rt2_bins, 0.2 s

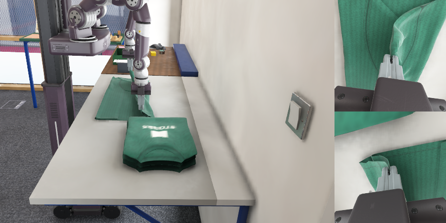R 345 -308 67, 0 0 -100, -100 1 0, 3. L 255 188 116, 0 0 -100, 100 0 0, 3. Base. Camera 390 -1601 632, 6 91 -41, 100 -5 5

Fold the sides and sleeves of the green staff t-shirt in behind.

0 126 128 128 128 128 128 240 127 128 126 128 128 128 244 128 128 128
